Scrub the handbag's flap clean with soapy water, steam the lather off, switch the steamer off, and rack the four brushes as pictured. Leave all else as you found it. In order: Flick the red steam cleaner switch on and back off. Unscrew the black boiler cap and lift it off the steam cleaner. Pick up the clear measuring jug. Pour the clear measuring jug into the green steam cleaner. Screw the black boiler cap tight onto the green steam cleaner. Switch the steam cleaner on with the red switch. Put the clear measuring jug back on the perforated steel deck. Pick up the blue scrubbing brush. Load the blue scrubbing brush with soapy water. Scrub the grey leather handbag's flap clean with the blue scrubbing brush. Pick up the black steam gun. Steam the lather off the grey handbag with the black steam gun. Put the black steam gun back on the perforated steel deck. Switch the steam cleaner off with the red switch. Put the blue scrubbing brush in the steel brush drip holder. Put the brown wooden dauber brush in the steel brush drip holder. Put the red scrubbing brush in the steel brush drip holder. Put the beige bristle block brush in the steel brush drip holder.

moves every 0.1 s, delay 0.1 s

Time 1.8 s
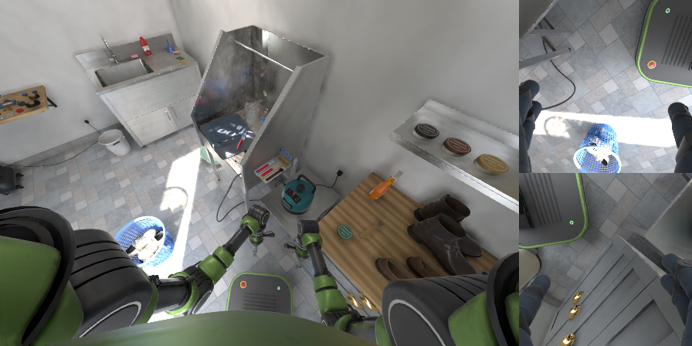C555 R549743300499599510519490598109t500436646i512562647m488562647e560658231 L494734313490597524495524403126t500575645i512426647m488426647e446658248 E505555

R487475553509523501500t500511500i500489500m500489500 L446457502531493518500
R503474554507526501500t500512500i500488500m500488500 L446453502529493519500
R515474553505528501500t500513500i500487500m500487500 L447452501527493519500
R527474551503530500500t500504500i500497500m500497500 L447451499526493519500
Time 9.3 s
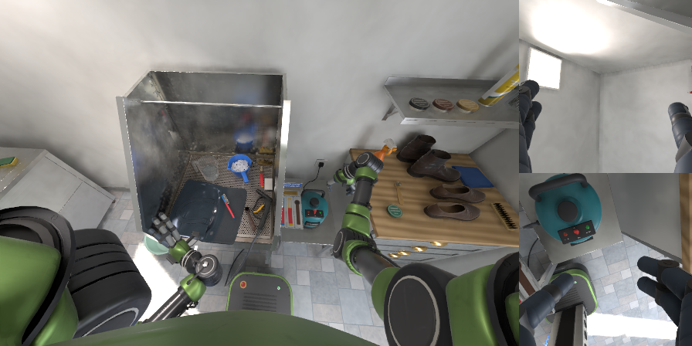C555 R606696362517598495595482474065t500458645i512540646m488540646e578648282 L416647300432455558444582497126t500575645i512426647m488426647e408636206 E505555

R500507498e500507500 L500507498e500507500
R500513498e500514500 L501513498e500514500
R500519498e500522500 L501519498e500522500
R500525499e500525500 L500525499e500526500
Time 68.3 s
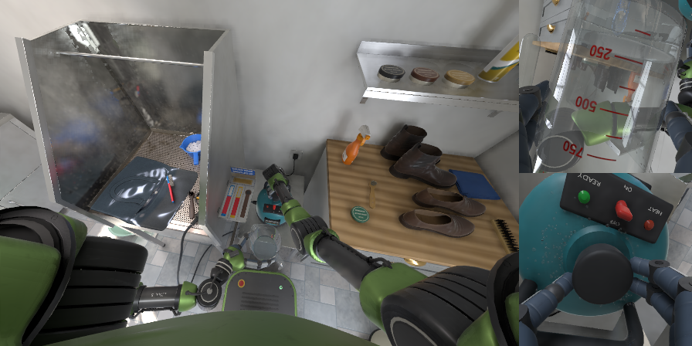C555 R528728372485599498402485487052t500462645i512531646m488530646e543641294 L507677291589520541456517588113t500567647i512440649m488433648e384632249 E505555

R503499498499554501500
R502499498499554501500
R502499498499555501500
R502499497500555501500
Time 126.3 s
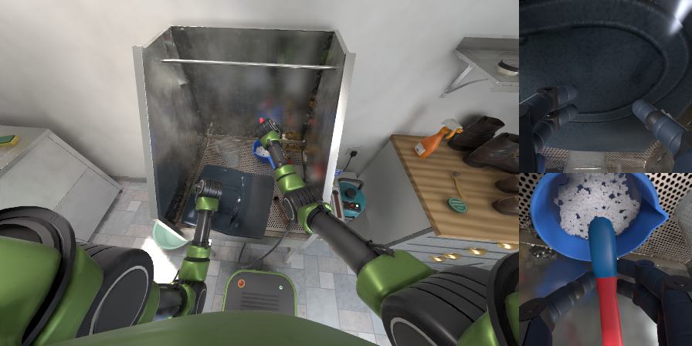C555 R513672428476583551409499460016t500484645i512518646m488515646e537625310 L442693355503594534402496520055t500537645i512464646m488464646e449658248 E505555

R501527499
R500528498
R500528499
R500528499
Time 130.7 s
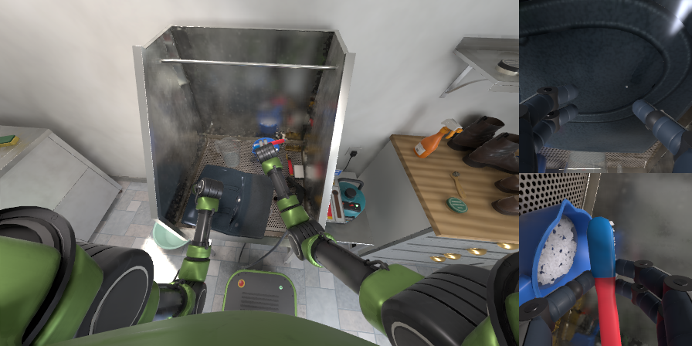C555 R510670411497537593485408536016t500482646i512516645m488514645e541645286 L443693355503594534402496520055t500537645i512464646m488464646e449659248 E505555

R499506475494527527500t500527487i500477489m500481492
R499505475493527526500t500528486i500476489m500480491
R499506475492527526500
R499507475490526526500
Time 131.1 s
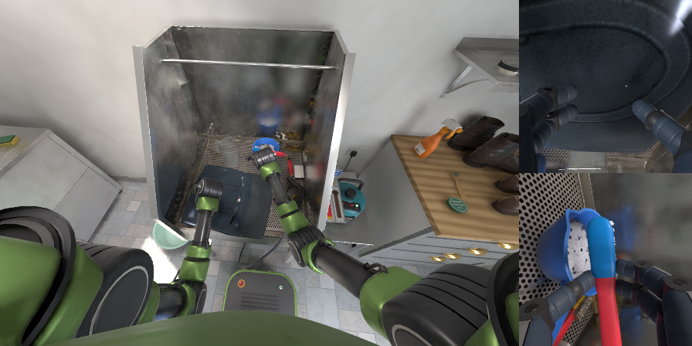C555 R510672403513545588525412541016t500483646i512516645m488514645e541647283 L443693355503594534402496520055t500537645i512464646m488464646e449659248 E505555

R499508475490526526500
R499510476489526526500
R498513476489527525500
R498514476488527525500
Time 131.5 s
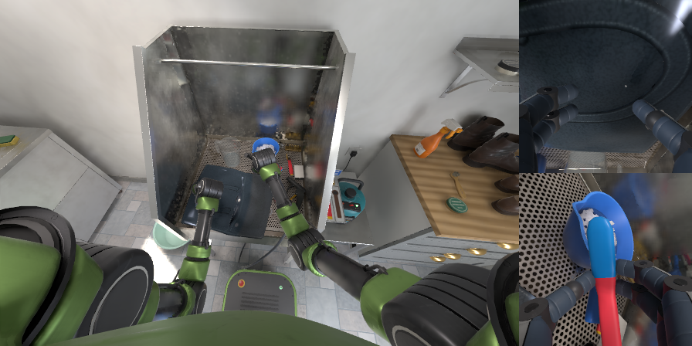C555 R510676395522561576561430537016t500483645i512516645m488514645e542648281 L443693355503594534402496520055t500537645i512464646m488464646e449659248 E505555

R498516476488527525500
R498516477488527524500
R498517477488528524500
R497516478488528523500
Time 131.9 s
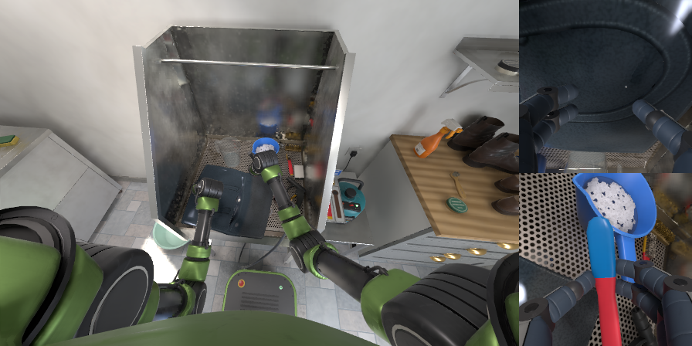C555 R509681388524575562585452524016t500483645i512516645m488514645e543649279 L443693355503594534402496520055t500537645i512464646m488464646e449659248 E505555

R497517478488529523500
R497516478488530521500
R498515479488530520500
R500514481489531519500
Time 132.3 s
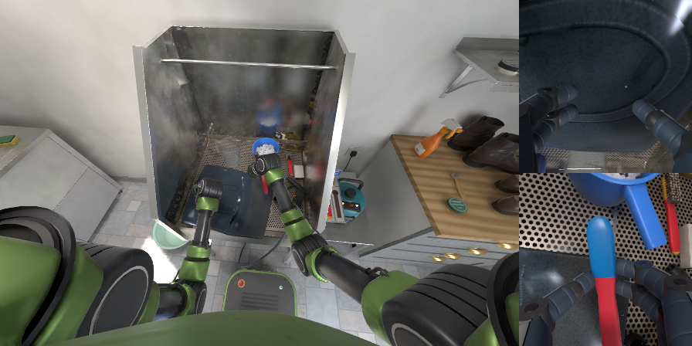C555 R508687380521588542597478498016t500483645i512516645m488514645e545650277 L443693355503594534402496520055t500537645i512464646m488464646e449659248 E505555

R504514484489532518500
R509512487490533517500
R512509491491531516500
R511506494494523511500
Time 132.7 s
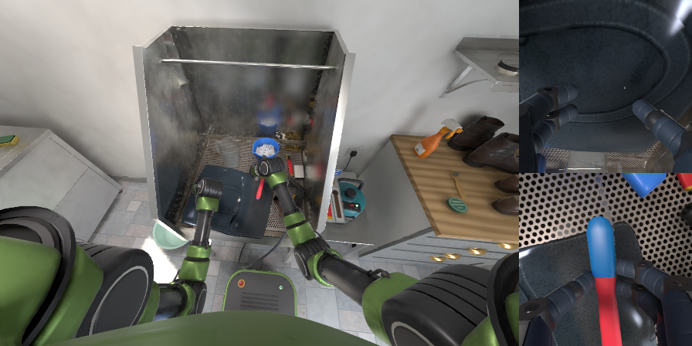C555 R509692375514596524593495464016t500483645i512516645m488514645e547652275 L443693355503594534402496520055t500537645i512464646m488464646e449659248 E505555

hold
hold
hold
hold
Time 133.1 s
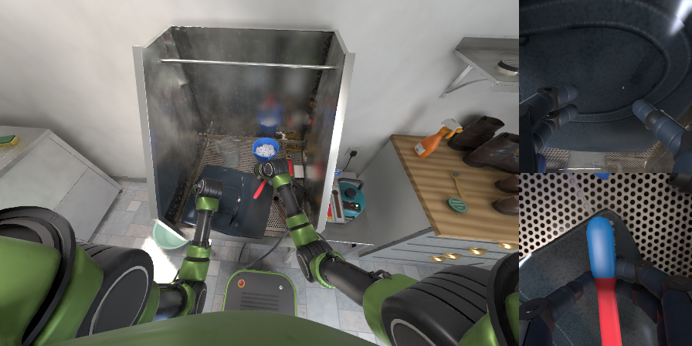C555 R511694374510598518586500450016t500483645i512516645m488514645e548652274 L443693355503594534402496520055t500537645i512464646m488464646e449659248 E505555

hold
hold
hold
hold
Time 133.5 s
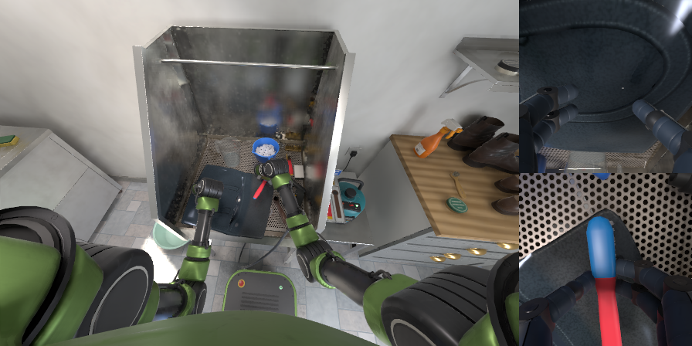C555 R511694374510598518586500450016t500483645i512516645m488514645e548652274 L443693355503594534402496520055t500537645i512464646m488464646e449659248 E505555

hold
hold
hold
hold
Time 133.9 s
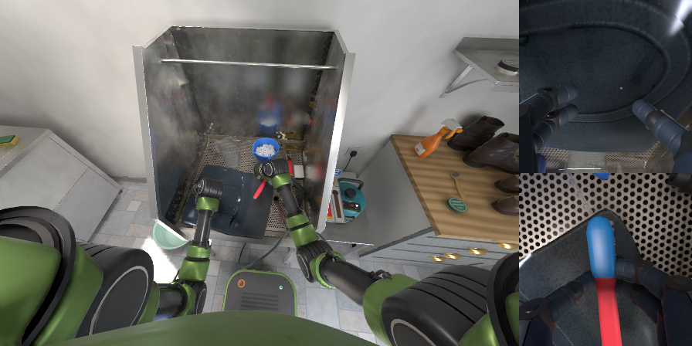C555 R511693374510598518586500450016t500483645i512516645m488514645e548652274 L443693355503594534402496520055t500537645i512464646m488464646e449659248 E505555

hold
hold
hold
hold
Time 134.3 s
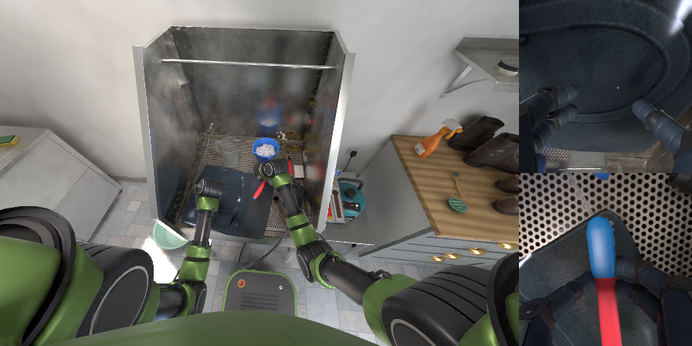C555 R511693374510598518587500450016t500483645i512516645m488514645e548652274 L443693355503594534402496520055t500537645i512464646m488464646e449659248 E505555

hold
hold
hold
hold
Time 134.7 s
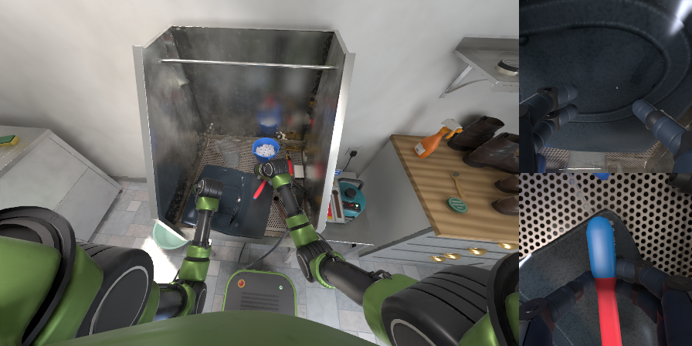C555 R511693374510598518587500450016t500483645i512516645m488514645e548652274 L443693355503594534402496520055t500537645i512464646m488464646e449659248 E505555

hold
hold
hold
hold
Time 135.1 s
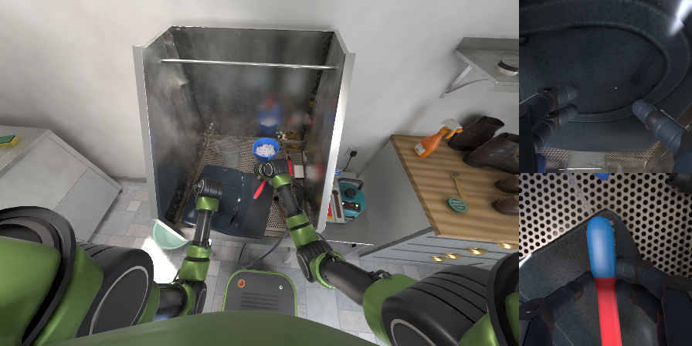C555 R511693374510598518587500450016t500483645i512516645m488514645e548652274 L443693355503594534402496520055t500537645i512464646m488464646e449659248 E505555

hold
Rt500528485
hold
hold
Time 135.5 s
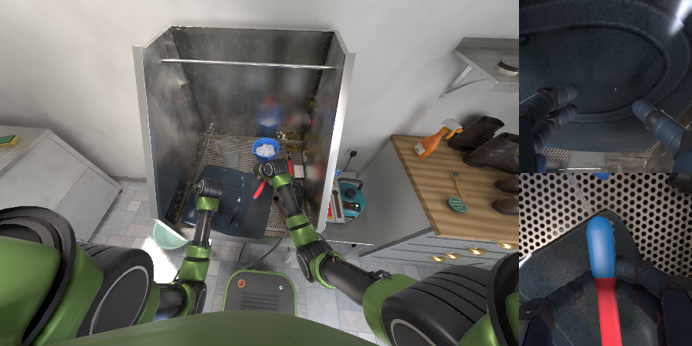C555 R511693374510598518587500450015t500483645i512517645m488514645e548652274 L443693355503594534402496520055t500537645i512464646m488464646e449659248 E505555

hold
hold
hold
hold
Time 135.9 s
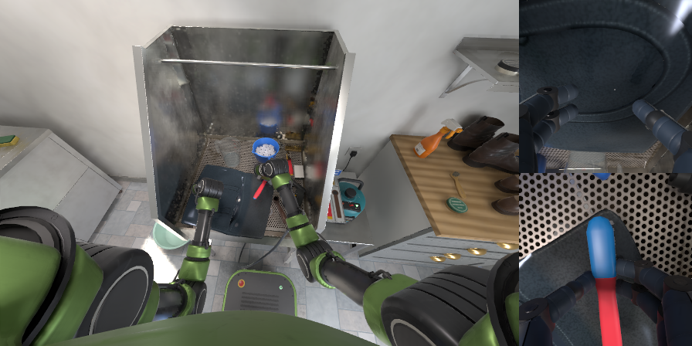C555 R511693374510598518587500450015t500483645i512517645m488514645e548652274 L443693355503594534402496520055t500537645i512464646m488464646e449659248 E505555

hold
hold
hold
hold
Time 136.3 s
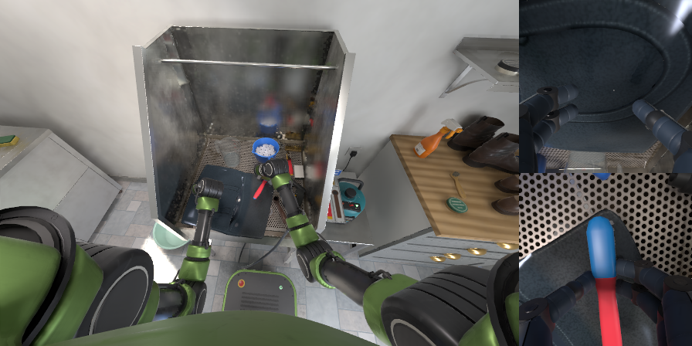C555 R511693374510598518587500450015t500483645i512517645m488514645e548652274 L443693355503594534402496520055t500537645i512464646m488464646e449659248 E505555

hold
hold
hold
hold
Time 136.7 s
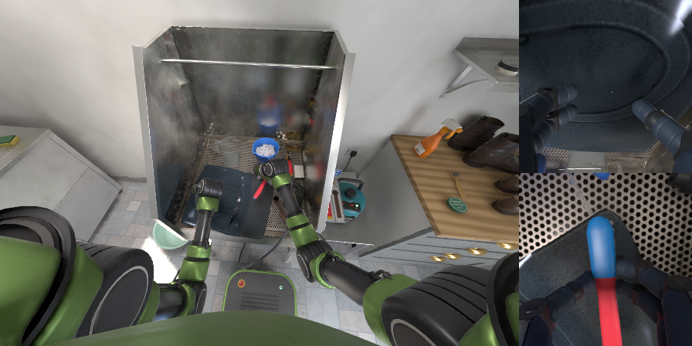C555 R511693374510598518587500450015t500483645i512517645m488514645e548652274 L443693355503594534402496520055t500537645i512464646m488464646e449659248 E505555

hold
hold
hold
hold
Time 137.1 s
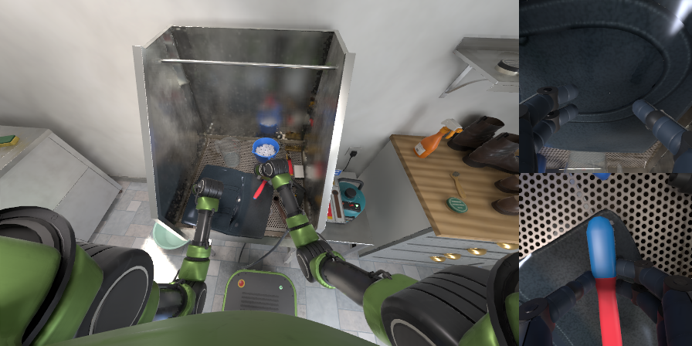C555 R511693374510598518587500450015t500483645i512517645m488514645e548652274 L443693355503594534402496520055t500537645i512464646m488464646e449659248 E505555

hold
hold
hold
hold
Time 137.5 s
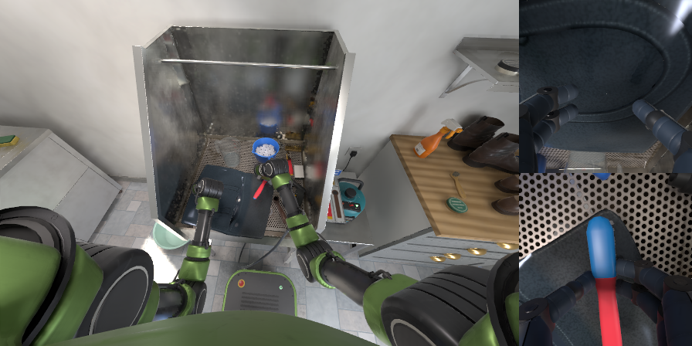C555 R511693374510598518587500450015t500483645i512517645m488514645e548652274 L443693355503594534402496520055t500537645i512464646m488464646e449659248 E505555

hold
hold
hold
hold
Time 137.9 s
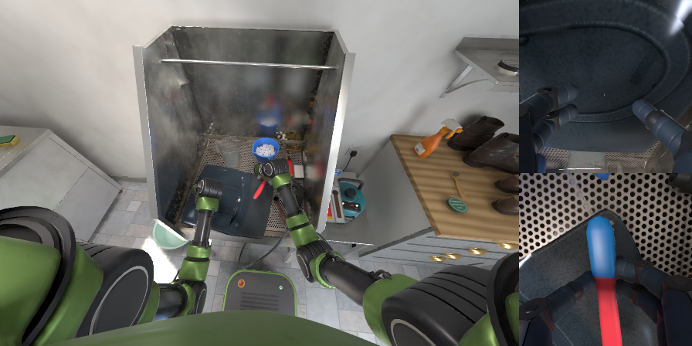C555 R511693374510598518587500450015t500483645i512517645m488514645e548652274 L443693355503594534402496520055t500537645i512464646m488464646e449659248 E505555

hold
hold
hold
hold
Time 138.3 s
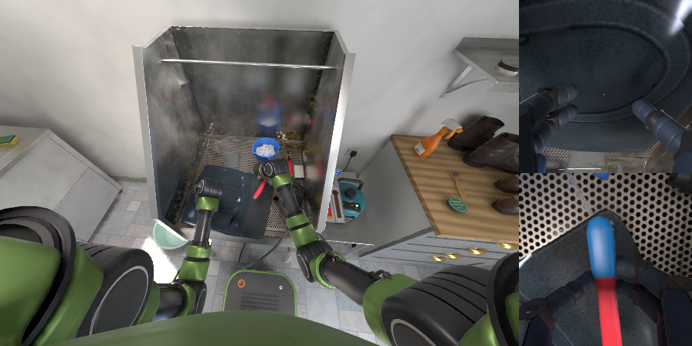C555 R511693374510598518587500450015t500483645i512517645m488514645e548652274 L443693355503594534402496520055t500537645i512464646m488464646e449659248 E505555

Ri500477490m500481492
hold
hold
hold
